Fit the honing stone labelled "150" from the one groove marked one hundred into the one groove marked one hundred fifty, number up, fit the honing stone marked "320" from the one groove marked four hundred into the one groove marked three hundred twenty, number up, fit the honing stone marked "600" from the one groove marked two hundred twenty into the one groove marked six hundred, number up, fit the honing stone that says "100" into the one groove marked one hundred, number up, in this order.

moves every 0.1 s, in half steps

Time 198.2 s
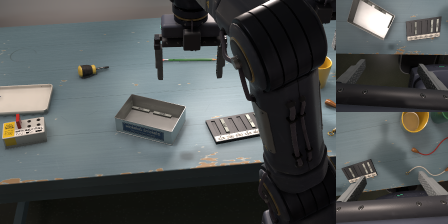C540 R581636472500600500600500503110e635572416 L509630436500600500600500503110e531566361

R501498499 L501498499500500500460
R504498499 L506502500500500500460
R509500498 L508508503500498500460
R514500498 L517518509500496500460
R520498498 L525530518500494500460
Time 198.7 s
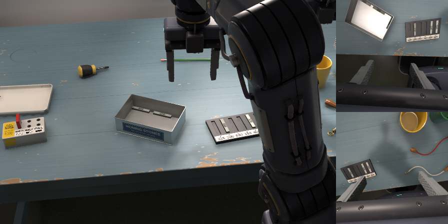C540 R582636472500600500600500503110e636571416 L511633438500600500600500505069e531566362

R526498498 L537544529501492501460
R530498500 L546558536501488501460
R531498499 L552566542500486500467
R531498499 L556574546500484500500
R528498498 L556580546501486499500
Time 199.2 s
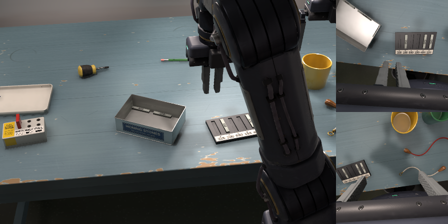C540 R589636472500600500600500503110e641570414 L522648448500600499599500515014e527566373

R526498498 L553584541503488500500
R520498498 L544586533503490500500
R517500498 L534590526500492500500
L520582517500494500500
R504498499 L514572509
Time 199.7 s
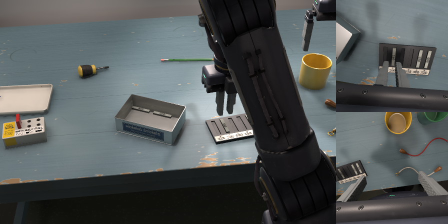C540 R593636473500600500600500503110e644569413 L532673457500600499597500524014e523569392

L507552505503498500500
L503532500
L501518499
hold
L501500499
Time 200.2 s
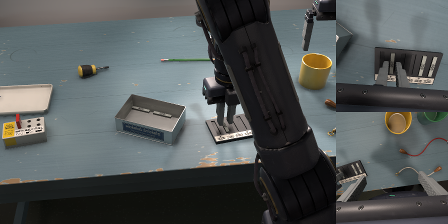C540 R593636473500600500600500503110e644569413 L532680457500600500597500525014e522570398

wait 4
R503498497
R504496496 L503498497
hold
R502498496
hold
hold
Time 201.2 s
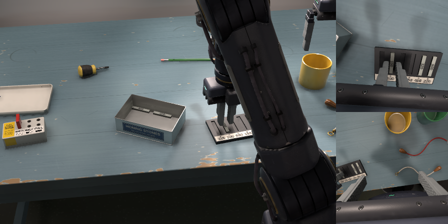C540 R593636472500600500600500503110e644568413 L532679457500600500597500525014e522570398

L500502497
L500512497
L501514499
L501508499
L501502499
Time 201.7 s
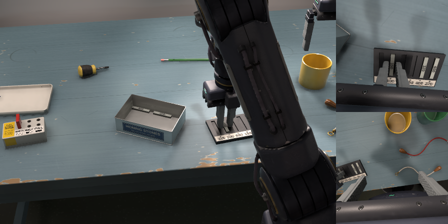C540 R593636472500600500600500503110e644568413 L532682457500600500597500525014e522571399

L501500499500500500500
hold
L501498499500500500486
hold
hold
hold
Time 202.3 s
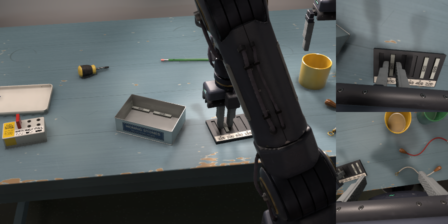C540 R593636472500600500600500503110e644568413 L532682457500600500597500525008e522571399

hold
hold
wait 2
L501490499
L501484499
L513478502
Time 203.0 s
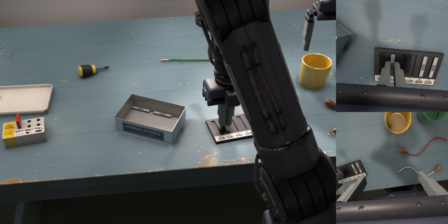C540 R593636472500600500600500503110e644568413 L532680457500600500597500525007e522570398

L528480504
L546486509
L553498511
L543508509
L525512504
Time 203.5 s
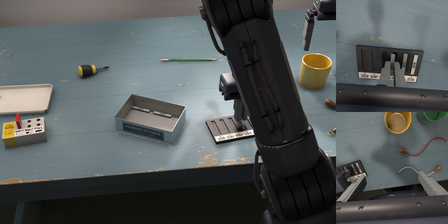C540 R593636472500600500600500503110e644568413 L543679460500600500597500525007e524571401

L510510499
L503504497
hold
hold
L500502500
L500504500500498500500
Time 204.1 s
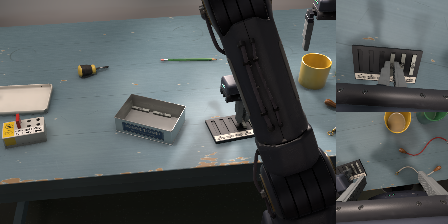C540 R593636472500600500600500503110e644568413 L543681460500600500597500525007e524571403

L501506499
L501506499500500500510
L501504499500500500507
hold
hold
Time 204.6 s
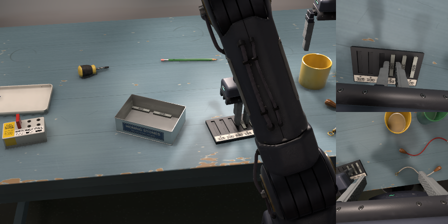C540 R593636472500600500600500503110e644568413 L543682460500600500597500526012e524571404

hold
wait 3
L501492499
L504484499
L518480502
L532484506500502500500
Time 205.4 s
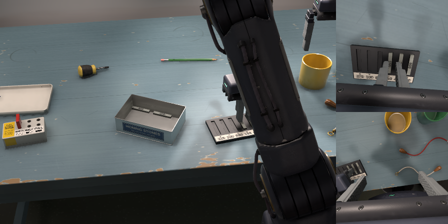C540 R593636472500600500600500503110e644568413 L546679460500600500597500526014e525571403

L531502504
L520518504
L508518500
L501508499
hold
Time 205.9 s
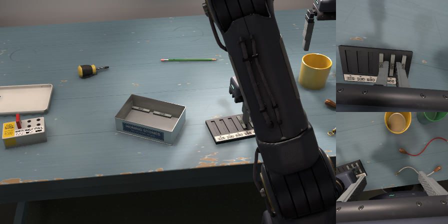C540 R593636472500600500600500503110e644568413 L549682461500600500597500525014e526572407

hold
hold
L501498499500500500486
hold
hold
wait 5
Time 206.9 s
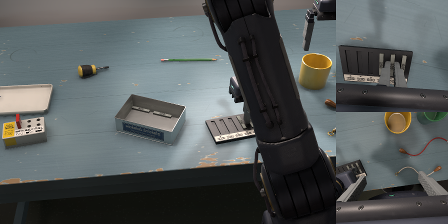C540 R593636472500600500600500503110e644568413 L549682461500600500597500525007e526572407

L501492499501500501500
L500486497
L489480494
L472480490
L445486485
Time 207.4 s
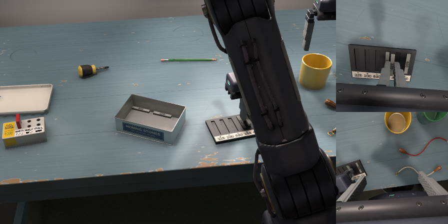C540 R593636472500600500600500503110e644568413 L545678460500600500597500525008e525571403

L426494481
L420498478
L429500478
L451508485
L476512492
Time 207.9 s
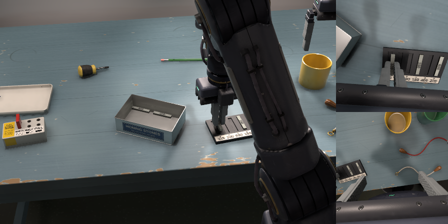C540 R593636472500600500600500503110e644568413 L528679456500600500597500525007e522570396

L492510497
L497504497
hold
L501498499
hold
hold
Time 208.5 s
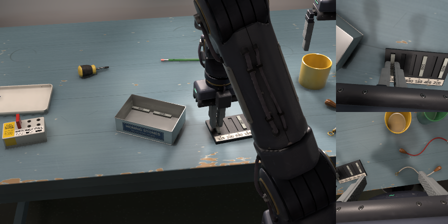C540 R593636472500600500600500503110e644568413 L527680456500600500597500525007e522570396

L501502499
L501504499
L501506499
L501506499500498500510
L501504499500498500507
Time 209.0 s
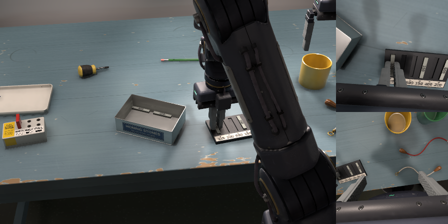C540 R593636472500600500600500503110e644568413 L527682456500600500597500525007e522571398

hold
hold
hold
hold
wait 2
L501490499
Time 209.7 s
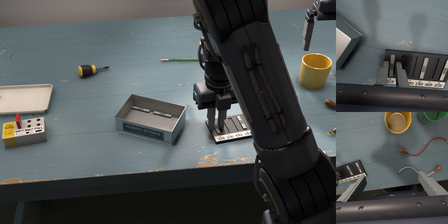C540 R593636472500600500600500503110e644568413 L527682456500600500597500526014e522571398

L504484499
L521478502
L543480509
L574486516
L595494521500502500500
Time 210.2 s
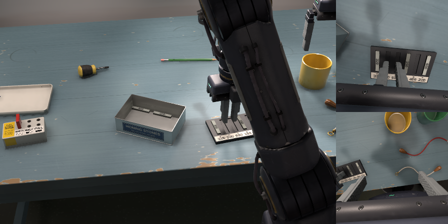C540 R593636472500600500600500503110e644568413 L538678458500600500597500526014e523570398

L605498523
L595502521
L563514513
L532524506
L508520500
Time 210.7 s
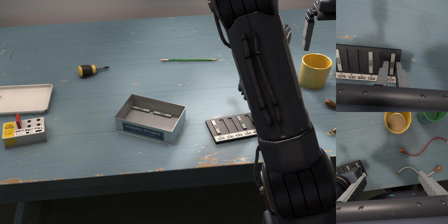C540 R593636472500600500600500503110e644568413 L555682463500600500597500525014e528572409

L501508499
hold
hold
L501498499500500500486
hold
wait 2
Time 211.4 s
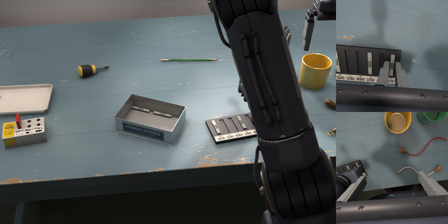C540 R593636472500600500600500503110e644568413 L555682463500600500597500525007e528572409

hold
hold
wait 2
L501492499
L499486499
L483480494
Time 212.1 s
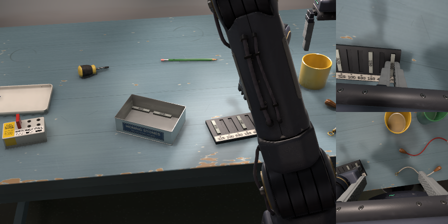C540 R593636472500600500600500503110e644568413 L554680463500600500597500525007e528572409

L462478488
L437484482
L424496480
L437508482
L464516487
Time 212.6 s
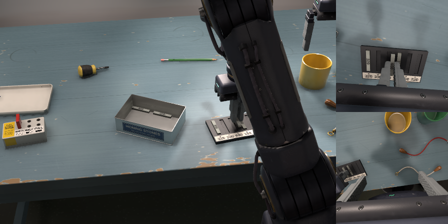C540 R593636472500600500600500503110e644568413 L540679459500600500597500525007e524570400

L486512494
hold
hold
hold
L501502499
L501504499501498499500
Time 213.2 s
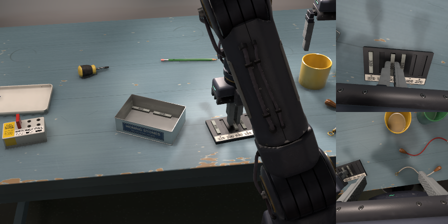C540 R593636472500600500600500503110e644568413 L538681458500600500597500525007e524571401

L501506499
L501506499500500500510
L501504499500500500507
hold
hold
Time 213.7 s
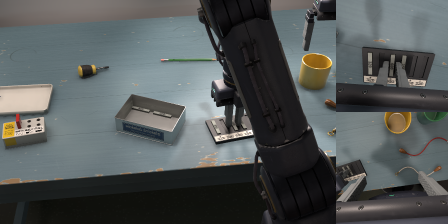C540 R593636472500600500600500503110e644568413 L538682458501600500597499526014e524571402

hold
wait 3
L501490499
L501480499501500501486
L501460499501502501500
L497446497500508500500
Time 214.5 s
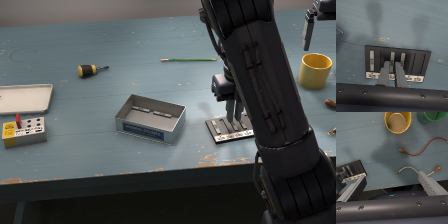C540 R593636472500600500600500503110e644568413 L538677458500600501597500525003e524570399

L482442501500536500500
L463452501499568501500
L452474503499586501500
L447490505500596500500
L447498505500598500500
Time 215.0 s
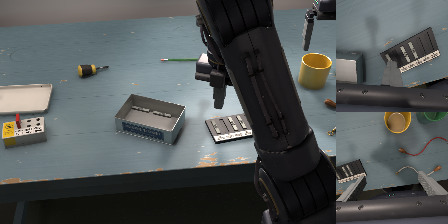C540 R593636472500600500600500503110e644568413 L527669460501600500591500459000e522569392

L447498505501600501500
L447498505501600501500
L450498505501598501500
L450498505500598503500e480510505
L449500503500598503500
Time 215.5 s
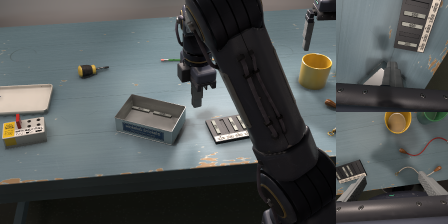C540 R593636472500600500600500503110e644568413 L514669461500600501534500406000e519571393

L447500505500596500500
L453498505500588500500
L464504503501568501500
L479510500501544501500
L492508500501522501500
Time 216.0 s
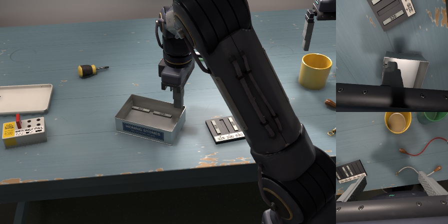C540 R593636472500600500600500503110e644568413 L503670462500600500465500406000e515573394

hold
L501500499500500500500
hold
hold
hold
L503506497
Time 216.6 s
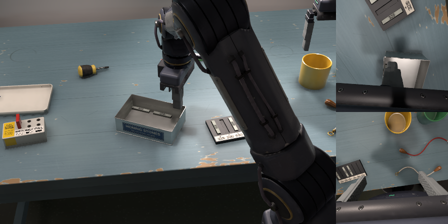C540 R593636472500600500600500503110e644568413 L503671462500600501464501407000e514573395

L503518497503500500500
L504534499
L504546499504500499500
L506540500
L506528500
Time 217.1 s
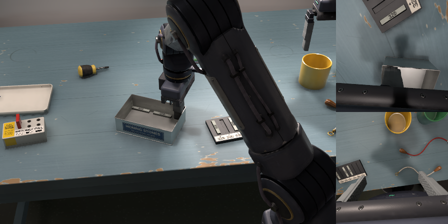C540 R593636472500600500600500503110e644568413 L504680463501600503464503407000e512575397

L506514500
hold
L501500499
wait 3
L500502497
L500506497500502500512
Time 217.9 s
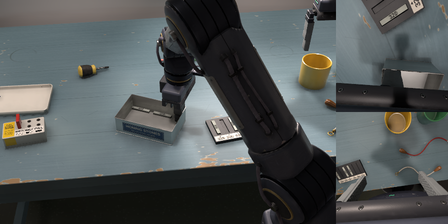C540 R593636472500600500600500503110e644568413 L504682463501600503464503407000e512576399

L498506491
L492502488500500500524
L489502485
L491502487500500500517
L491502487
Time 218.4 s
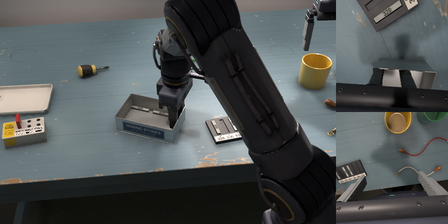C540 R593636472500600500600500503110e644568413 L502682460501600503464503407034e511576397

L489504488500500500504
L492504488
L495502491
L495496488497500503500
L494492481496500504526
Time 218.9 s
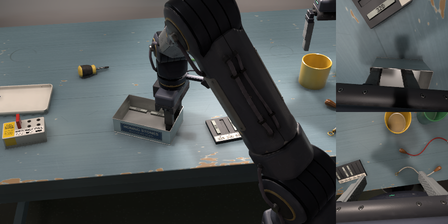C540 R593636472500600500600500503110e644568413 L500682459501600502464502407038e512576396

L501490477497498503500
L508494476500494500500
L508500485
L503502492
L501504499
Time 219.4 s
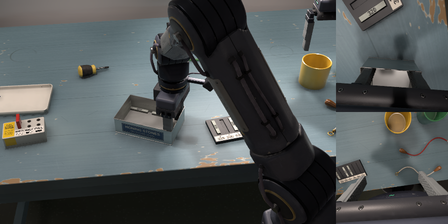C540 R593636472500600500600500503110e644568413 L500682454500600500466500406064e513574394

L501506499
L501504499
hold
hold
L503498503500500500490
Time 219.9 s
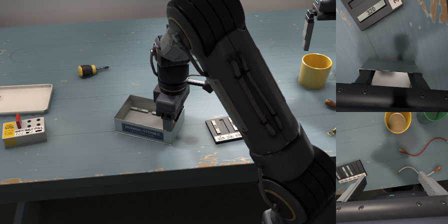C540 R593636472500600500600500503110e644568413 L500683454500600500466500406064e513574394

L504498507500500500475
hold
hold
hold
hold
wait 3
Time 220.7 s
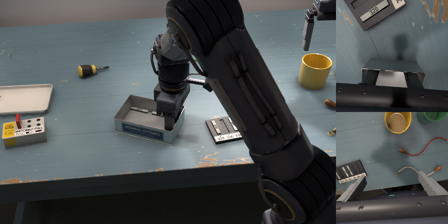C540 R593636472500600500600500503110e644568413 L500683455500600500466500406049e512575395

L501490499
L501482499
L500474500
L499468501
L496460501
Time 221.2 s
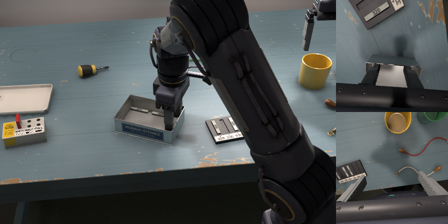C540 R593636472500600500600500503110e644568413 L500677455500600500466500406049e514573393

L499452501
L514444501500492500500
L535440500499480501500
L571456500499462501500
L598482500500448500500
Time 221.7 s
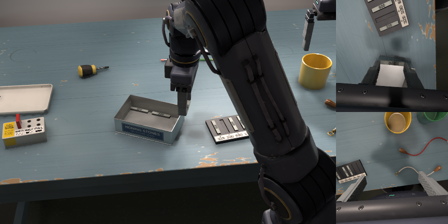C540 R593636472500600500600500503110e644568413 L507666456500600500480500402049e519570388

L615498501500440500500
L612510501500440500500
L584542500500454500500
L548570499501472499500
L523570498
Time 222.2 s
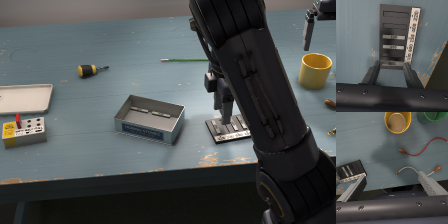C540 R593636472500600500600500503110e644568413 L530674457499600500523500403049e520570393

L509548498
L503524497
L499508499500500500500
hold
hold
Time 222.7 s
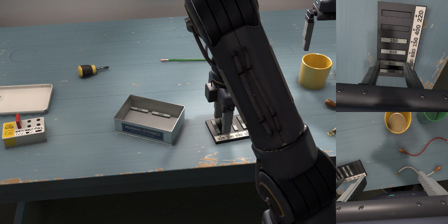C540 R593636472500600500600500503110e644568413 L531681457500600500524500403049e518572397

hold
L503500497500498500500
L503502497500496500500
L501504499500496500500
L501506499500498500510
L501504499501500501506
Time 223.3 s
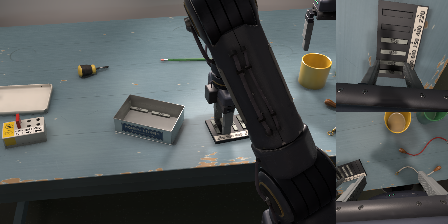C540 R593636472500600500600500503110e644568413 L531682457500600500527500404049e518572398

hold
hold
hold
hold
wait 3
L501490499
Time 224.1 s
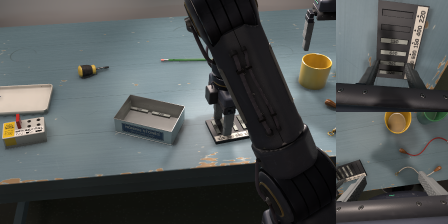C540 R593636472500600500600500503110e644568413 L531682457500600500526500404055e518572398

L501480499500500500525
L501458499
L501438499
L501416499
L503404497
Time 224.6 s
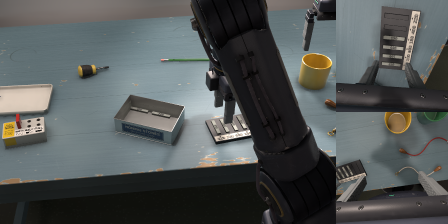C540 R593636472500600500600500503110e644568413 L531670457500600500526500404055e521569391

L503418497
L503446497
L501472499
hold
hold
